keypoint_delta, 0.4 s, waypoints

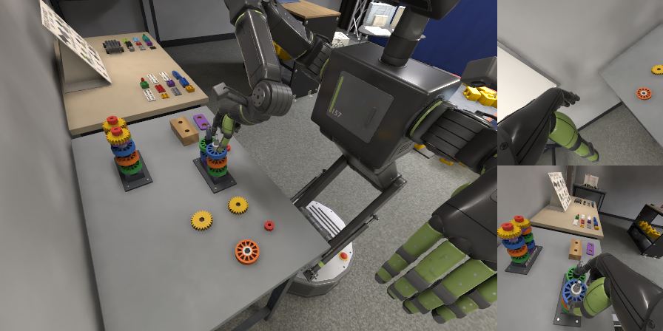R -57 410 496, -39 91 -13, -32 -1 95, 36, tips 15 12 124, 15 82 126, 7 44 74, -9 40 66, -21 38 59. L 221 256 120, 0 100 0, 85 0 53, 96, tips 15 12 123, 21 -106 124, 4 -106 125, -13 -107 122, -28 -104 102. Base. Camera 565, 5 71 70, 100 -7 0

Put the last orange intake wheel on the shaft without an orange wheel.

R504440492507499493498499490t500500500i500500500m500500499r500500500l500500500 L501500501 B500500500
